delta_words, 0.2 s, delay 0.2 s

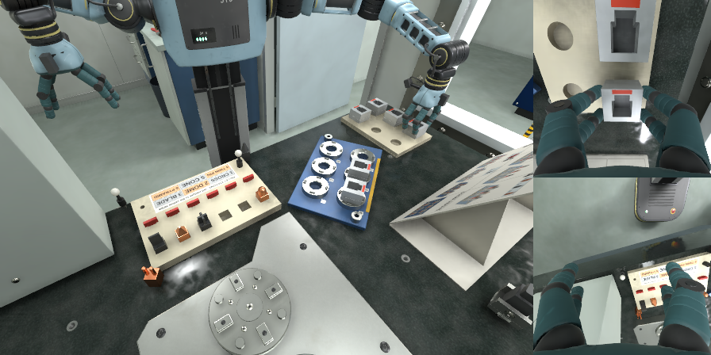R -424 296 536, 0 100 0, 96 0 29, 112, tips 19 -66 131, 19 66 131, -19 66 131, -19 -66 131. L 479 496 719, 0 100 1, 84 -1 54, 45, tips 19 30 130, 19 -31 131, -19 -31 131, -19 30 131. Base. Camera 548, -2 71 70, 100 2 0

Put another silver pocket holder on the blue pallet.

R right 0 tipaway 0 L left 16 up 49 near 10 cw 11 close 15t500481495i500531489m500531489r500470489 B500500500
